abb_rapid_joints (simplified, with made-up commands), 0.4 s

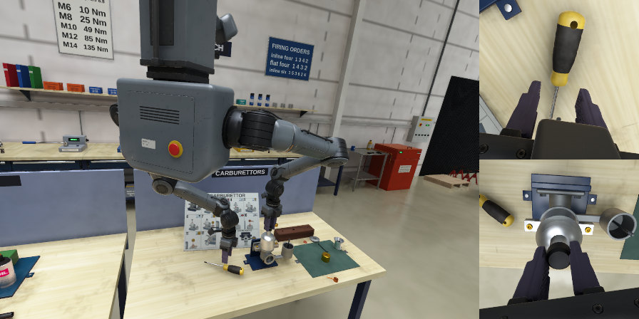R joints 76 46 -116 103 -56 -17 -91, 390 -258 231, 0 0 -100, 82 -57 0, 28. L joints 22 -3 -73 60 -46 -61 28, 275 -90 74, 1 -1 -100, -100 -8 -1, 46. Torso joints 760. Base. Camera -579 -428 841, 90 33 -27, 37 -93 9
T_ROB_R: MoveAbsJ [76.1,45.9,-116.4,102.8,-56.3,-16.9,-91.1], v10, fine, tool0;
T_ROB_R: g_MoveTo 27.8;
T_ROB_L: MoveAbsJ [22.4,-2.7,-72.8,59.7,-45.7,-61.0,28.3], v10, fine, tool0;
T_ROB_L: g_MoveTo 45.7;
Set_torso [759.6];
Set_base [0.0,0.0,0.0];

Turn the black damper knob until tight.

T_ROB_R: MoveAbsJ [70.0,47.7,-107.9,101.9,-60.2,-19.2,-39.2], v100, fine, tool0;
T_ROB_R: g_MoveTo 0.0;
T_ROB_L: MoveAbsJ [22.5,-2.8,-73.0,59.3,-45.3,-60.6,28.1], v10, fine, tool0;
Set_torso [761.4];
